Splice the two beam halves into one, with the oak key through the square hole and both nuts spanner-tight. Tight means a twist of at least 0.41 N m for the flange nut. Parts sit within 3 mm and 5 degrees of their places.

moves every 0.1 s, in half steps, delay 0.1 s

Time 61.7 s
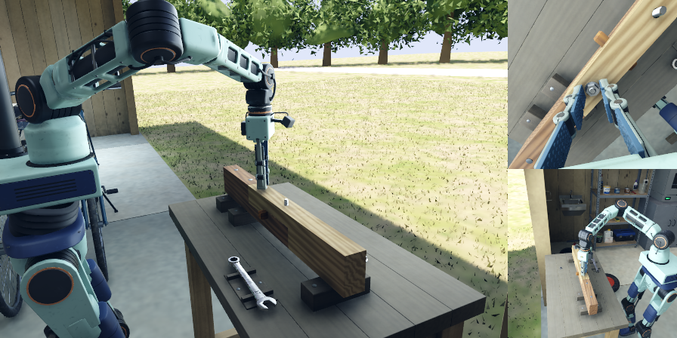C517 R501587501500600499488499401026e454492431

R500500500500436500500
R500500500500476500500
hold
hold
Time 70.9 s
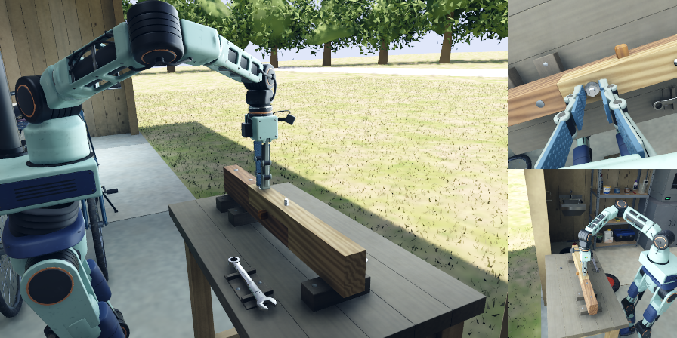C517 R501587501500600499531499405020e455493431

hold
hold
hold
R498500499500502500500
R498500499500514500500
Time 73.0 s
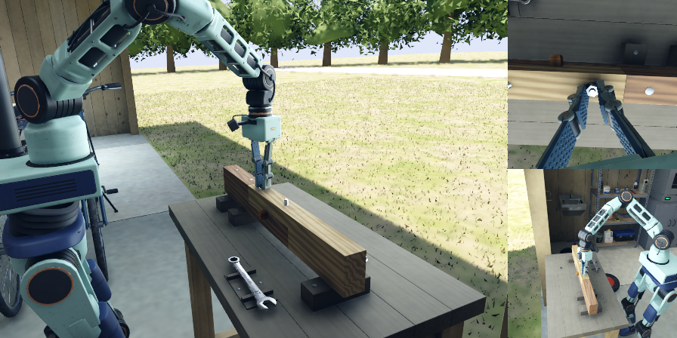C517 R501587501499600500443500582016e450472446

R501498498498612499500e498496506
R501498498498612499500e498500499
R501498498501614498500e497496501
R501498498501614498500e500498500
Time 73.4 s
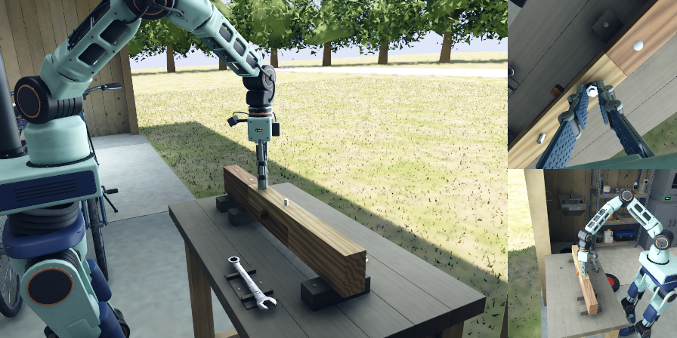C517 R501587501499600500524501597016e449470449

R501498498500614500500e501500498
R501498498500614500500e499498502
R501498498498612499500e499498502
R500498500498614499500
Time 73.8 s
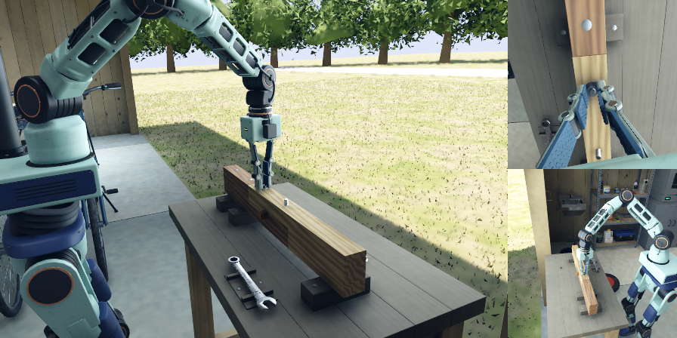C517 R501587501499600500589501546016e449469449

R501498498501606498500
R501498498501566498500
R500498500498522499500
hold
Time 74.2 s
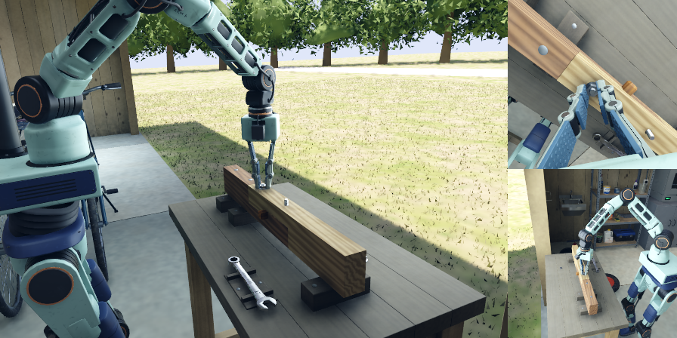C517 R501587501500600500597500477016e448467452

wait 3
R501498498
R501496498
hold
hold
R501496498500486500510
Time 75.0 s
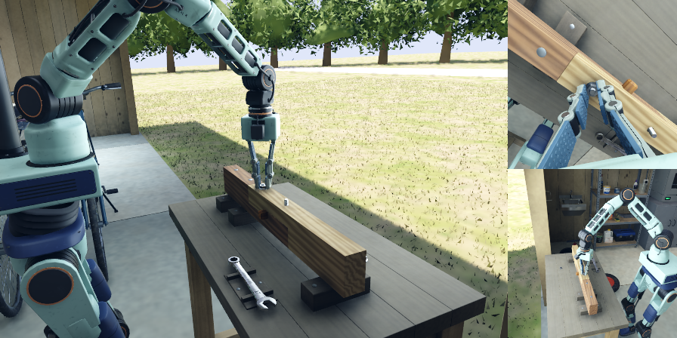C517 R501587501500600499597500476016e448467453

R501496498500466500500
R499498497500434500500
R497502501500404500500
R499502502500388500500
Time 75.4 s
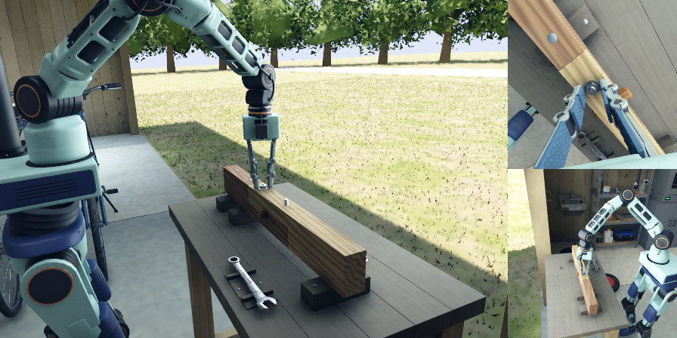C517 R501587501500600499599500512026e449468450

R500500500499386502500
R500500500499388502500
R500500500500388500500
R500500500500388500500
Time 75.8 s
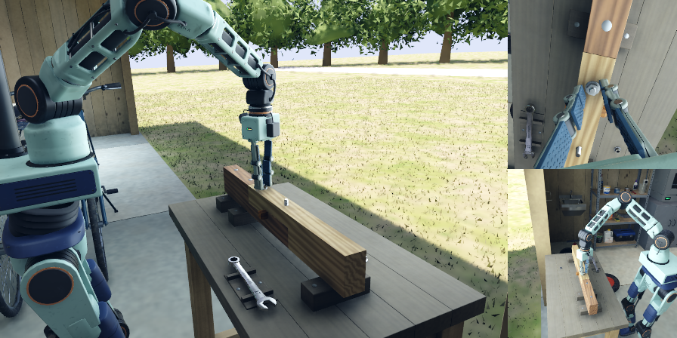C517 R501587501500600499556501583026e451475443

R500500500500386500500
R500502500500386500500
R500502500499390502500
R500500500499386502500
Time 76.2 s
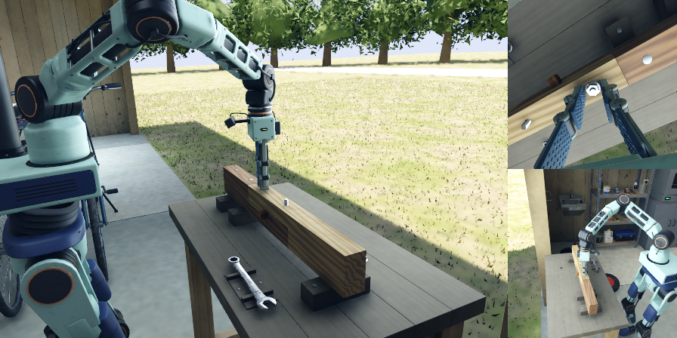C517 R501587501500600499474501597026e452481437

R500500500500388500500
R500500500500388500500
R500500500500388500500
R502500501500386500500
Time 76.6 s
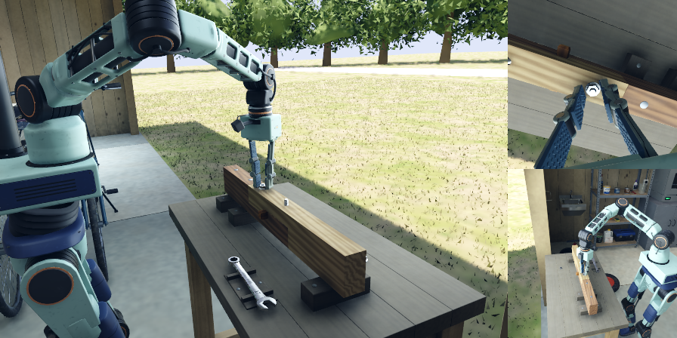C517 R501587501500600499411500545026e454488433

R500502500500386500500
R500500500500388500500e502504501
R500500500500388500500
R500500500498388499500e501500503
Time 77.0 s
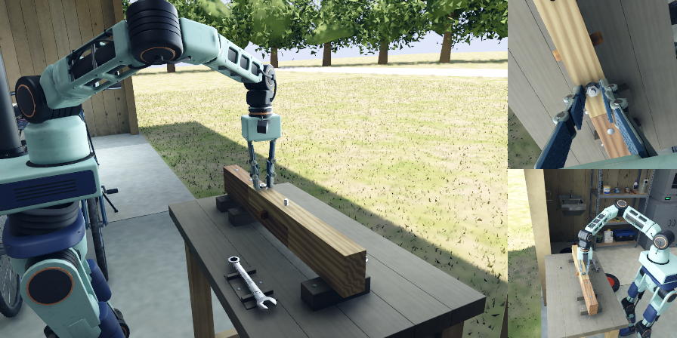C517 R501587501500600500407500462026e454492431

R498502499500386500500e501496504
R499500502500388500500
R500498500500388500500e500500500
R501500498500386500500e499496502
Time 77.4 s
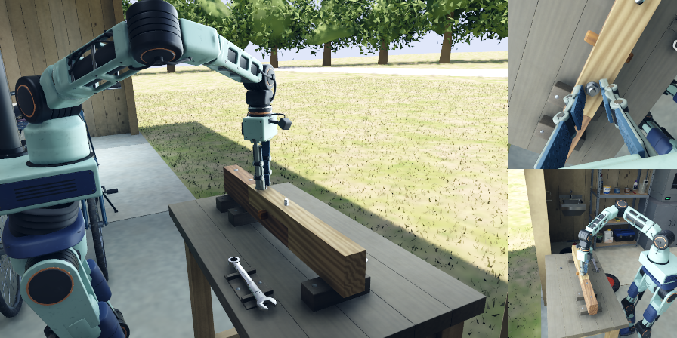C517 R501587501500600500467500406026e454492431

R500500500500394500500
R498500499500436500500
R500500500500476500500
R500500500
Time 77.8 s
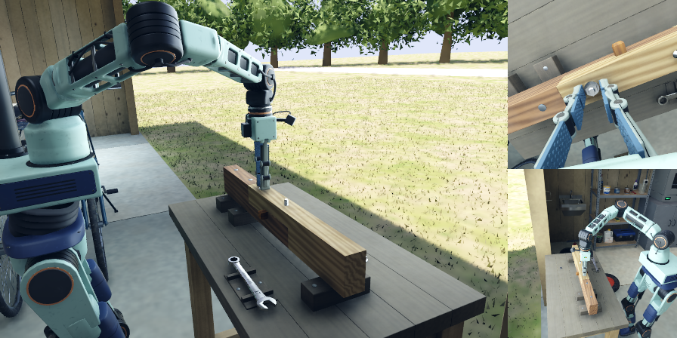C517 R501587501500600500528500404026e454493431

hold
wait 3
R500502500
hold
hold
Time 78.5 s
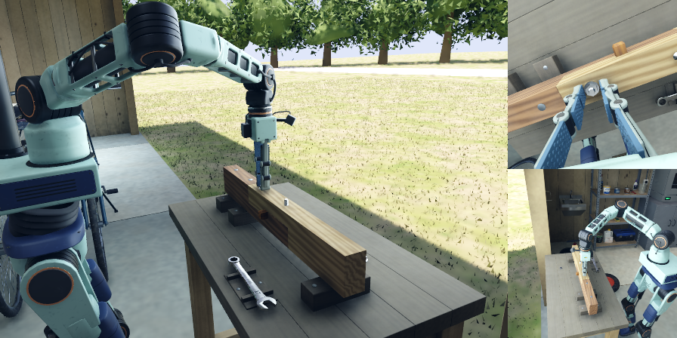C517 R501587501500600500528500404026e454493431

hold
R500500500500500500474
hold
hold
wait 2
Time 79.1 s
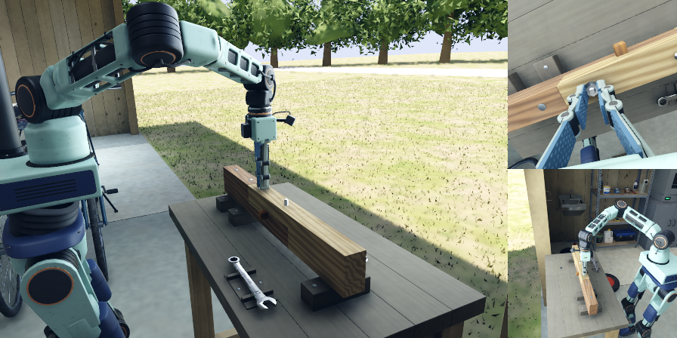C517 R501587501500600500528500404017e454493431

hold
R501500498500508500500
R501500498500522500500
R501500498498550499500
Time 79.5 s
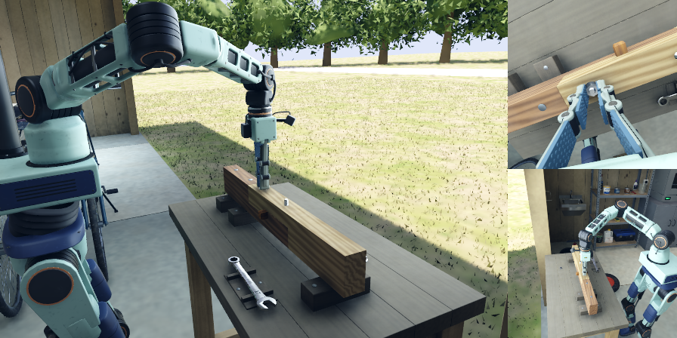C517 R501587501500600500526500403016e454493431

R501500498498582499500
R503500499500602500500
R503500499500610500500
R503500499500614500500
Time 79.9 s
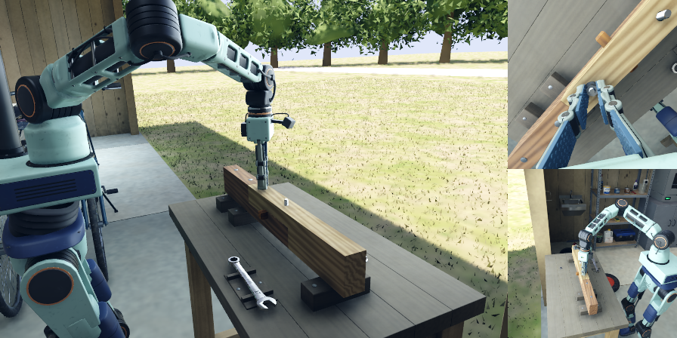C517 R501587501500600500473500404016e454489433

R503500499500614500500
R503500499498612499500
R501500498498610499500
R501500498500612500500
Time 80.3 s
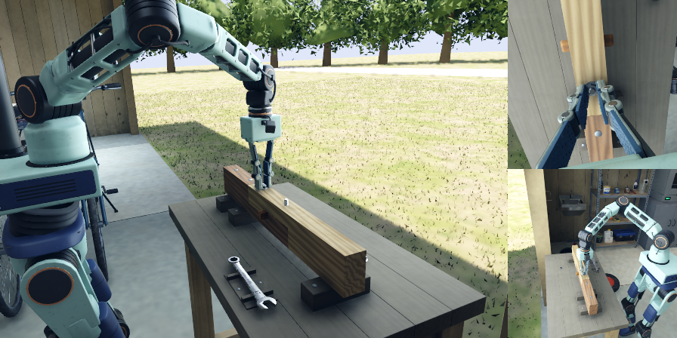C517 R501587501500600500410499457016e453483436

R501500498500614500500
R501500498498614499500
R501500498498612499500
R501500498500610500500
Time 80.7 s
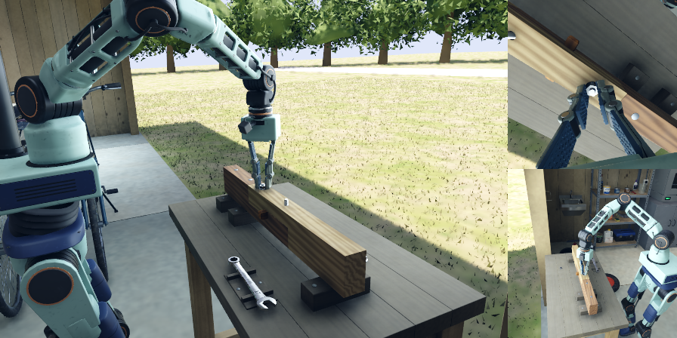C517 R501588501500600500408500538016e452477441

R501500498500612500500e491466533
R501500498500610500500
R501500498498614499500e493480521
R501500498498600499500
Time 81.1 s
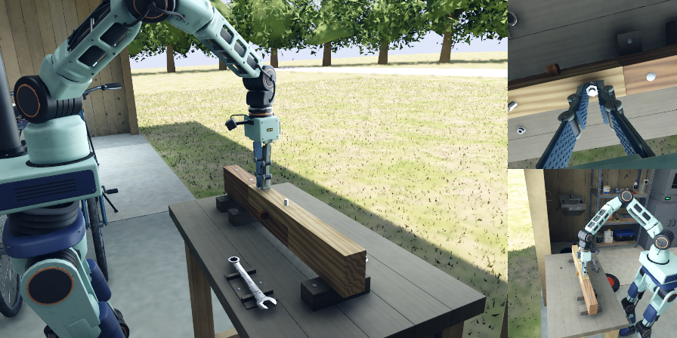C517 R501588501499600500466500594016e450471447

R501500498500574500500e498500499
R501500498500558500500e501506492
R501500498500552500500
R500500500500552500500e499496504
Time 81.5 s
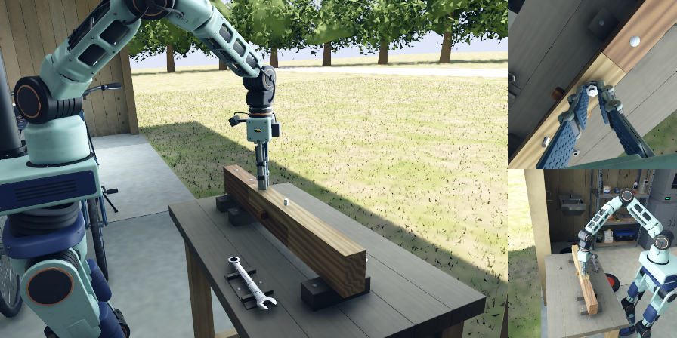C517 R501588501499600500526500597016e449470448

R500500500500550500500e501502496
R500500500500550500500
R500500500500552500500e498494506
R500500500500486500500e501502496
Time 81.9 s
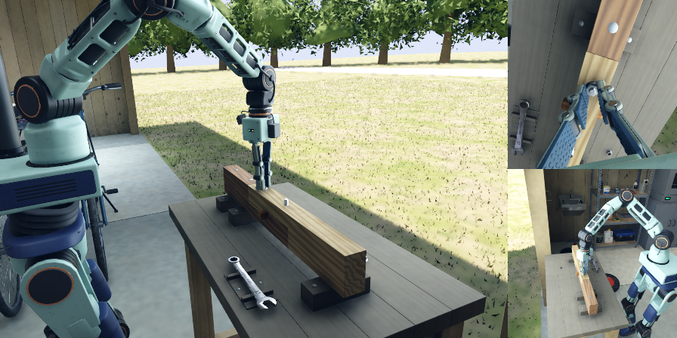C517 R501588501500600500560500580016e449470448

hold
hold
hold
hold
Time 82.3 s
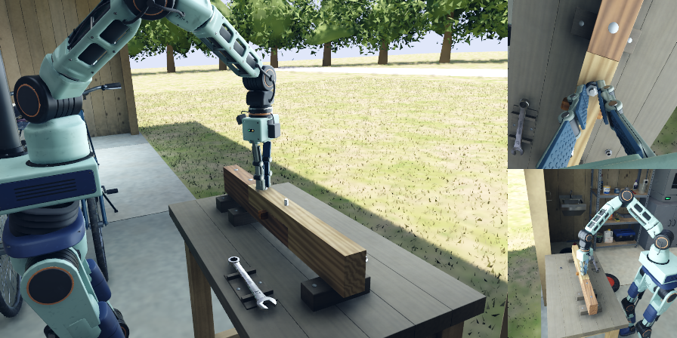C517 R501588501500600500556500583016e450470448

R500500500500498500520
hold
hold
hold
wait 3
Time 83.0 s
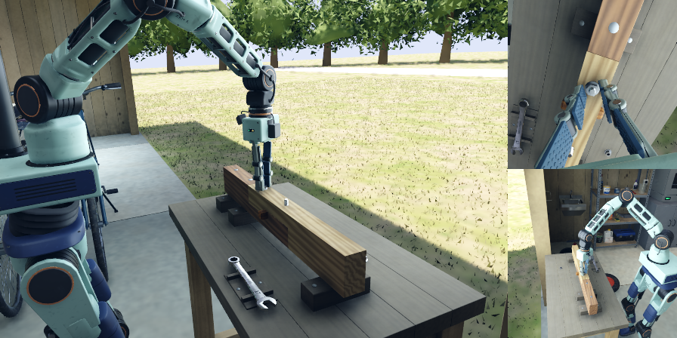C517 R501588501500600500555500583030e450470448

hold
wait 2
R508480496498492499500
R520464492495480496500
R539472484492458493500
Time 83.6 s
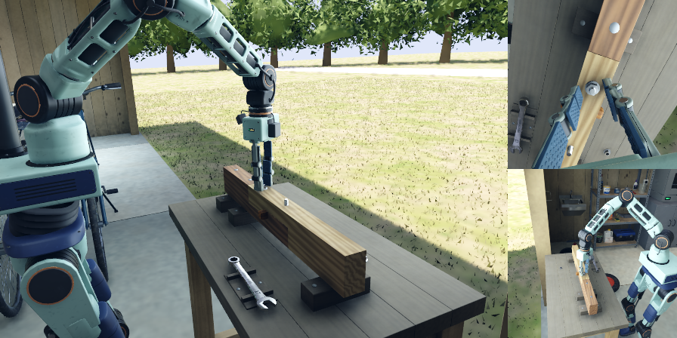C517 R502586501500600499553501585036e449470448

R555492475486438493500
R564506469480430495500
R566514468480428497506
R563518467479430499500
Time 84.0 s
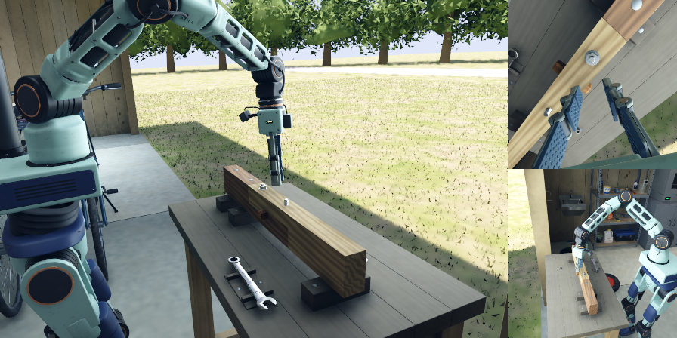C517 R513583496506599491514508599036e452473448

R561520464477430500500
R562522462473428503500
R560524462471428505500e526548509
R556524460470430508500e525550509
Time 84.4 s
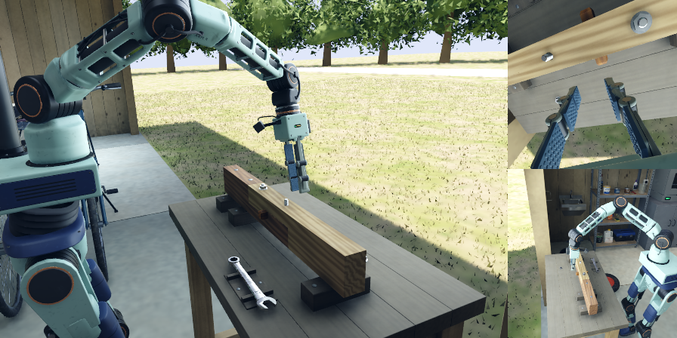C517 R526587488512597479462524589042e458482450

R554524460469432510500
R554522462468434514500
R552522461467434516500
R548522460464436519500
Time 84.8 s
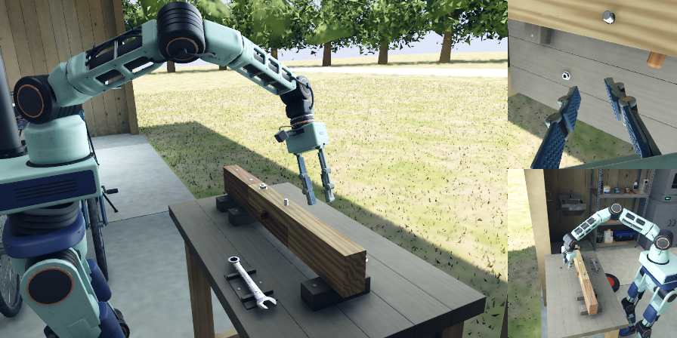C517 R538592479518592465422535552042e463492454

R544518458463438521500
R545516463462440523500
R541514461462444525500e514546522
R535512466464448525500
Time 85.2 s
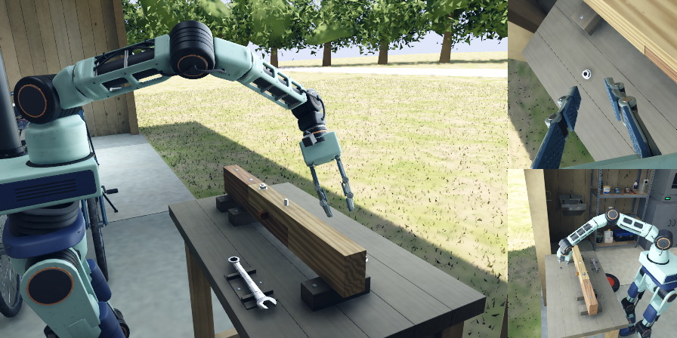C517 R549596470523584451404527502042e466500460

R529508472469456521500
R522504480475468517500
R515502486481478512500
R510502491488486509500
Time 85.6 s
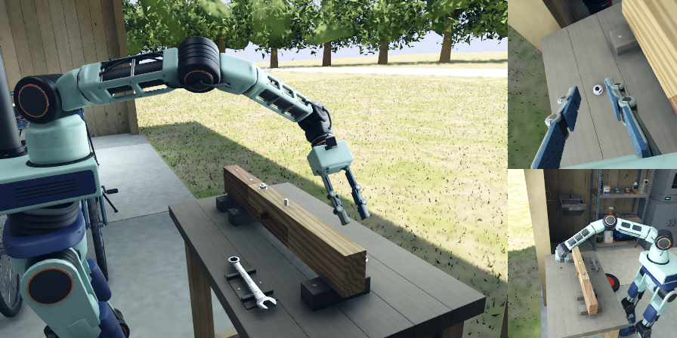C517 R555598464527576440406506466042e468508465

R506502494494492504500
R503500497
hold
R500500500498500499500
